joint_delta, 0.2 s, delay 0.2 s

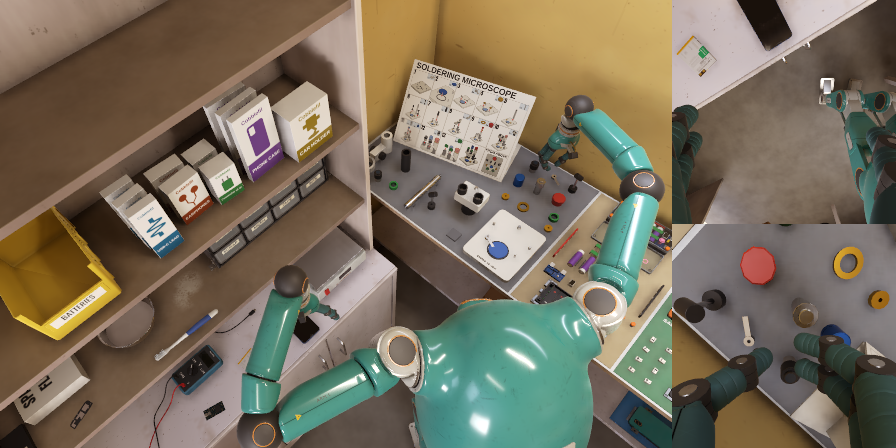R joints 111 71 -93 55 -70 87 101, 606 -426 123, 0 3 -100, 6 100 3, 16, tips 0 -18 145, 12 16 147, -12 16 147. L joints 125 138 -81 138 -63 104 -62, 223 421 205, 0 0 -100, 0 -100 0, 126, tips 0 75 145, 12 -74 147, -12 -74 147. Torso joints 430. Base. Camera -253 332 1350, 55 -3 -84, -19 -98 -9

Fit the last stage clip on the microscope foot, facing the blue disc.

R456399495251509506516501t500500500i500500500m500500500 B500500500
